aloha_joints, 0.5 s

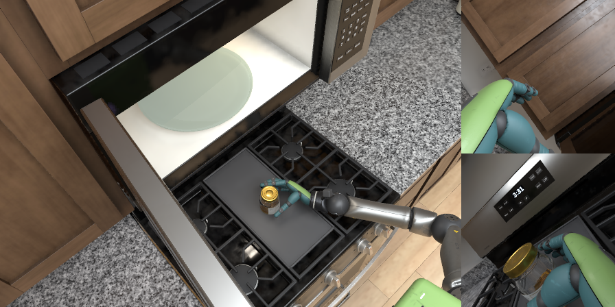R joints 43 43 -60 91 -140 -1 -83, 641 -77 90, 21 97 -16, 98 -19 11, 96, tips 15 -13 123, 21 104 125, 4 106 126, -12 107 122, -27 101 104. L joints 27 58 65 142 69 -89 109, 296 417 544, 84 -52 17, -49 -86 -15, 96, tips 15 12 123, 21 -106 124, 4 -106 125, -13 -107 122, -28 -104 102. Camera 115 267 1328, 51 -22 -83, -52 -85 -9
[0.464, 1.009, 1.128, 2.472, 1.205, -1.555, 1.902, 1.00, 0.015, 0.012, 0.123, 0.021, -0.106, 0.124, 0.004, -0.106, 0.125, -0.013, -0.107, 0.122, -0.028, -0.104, 0.102, 0.757, 0.747, -1.052, 1.595, -2.444, -0.013, -1.447, 1.00, 0.015, -0.013, 0.123, 0.021, 0.104, 0.125, 0.004, 0.106, 0.126, -0.012, 0.107, 0.122, -0.027, 0.101, 0.104]

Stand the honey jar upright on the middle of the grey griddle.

[0.464, 1.009, 1.128, 2.472, 1.205, -1.555, 1.902, 1.00, 0.015, 0.012, 0.123, 0.021, -0.106, 0.124, 0.004, -0.106, 0.125, -0.013, -0.107, 0.122, -0.028, -0.104, 0.102, 0.759, 0.748, -1.051, 1.599, -2.443, -0.009, -1.446, 1.00, 0.015, -0.012, 0.123, 0.021, 0.106, 0.125, 0.004, 0.107, 0.126, -0.012, 0.106, 0.122, -0.027, 0.104, 0.102]
